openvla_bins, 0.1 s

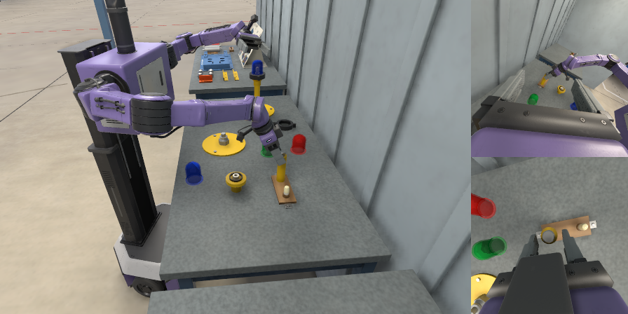R 155 -2 967, 47 72 51, 5 56 -83, 50. L 88 -441 1135, 32 68 -66, -91 4 -41, 94. Base. Camera 1418, -3 -83 -56

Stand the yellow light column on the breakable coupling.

130 131 130 128 128 128 135 128 128 128 128 128 128 255 128 128 128
